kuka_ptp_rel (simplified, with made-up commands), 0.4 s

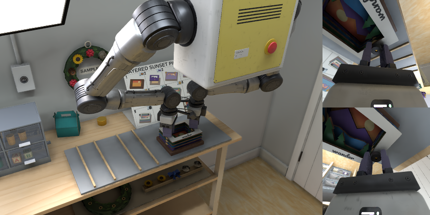R joints 17 29 -74 114 24 -90 32, 244 -78 95, 0 0 -100, 68 -73 0, 25. L joints 39 26 -101 112 34 -80 -42, 247 57 95, 1 0 -100, -68 73 0, 25. Torso joints 725. Base. Camera -609 592 814, 74 -43 -51, -50 -87 1

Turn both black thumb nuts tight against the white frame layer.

R: PTP_REL {A1 -12.08, A2 -5.08, A3 14.86, A4 0.04, A5 -7.71, A6 -4.67, A7 37.88}
R: GRIP(16.3)
L: PTP_REL {A1 11.22, A2 -3.42, A3 -13.63, A4 0.04, A5 4.27, A6 7.51, A7 -40.39}
L: GRIP(16.4)
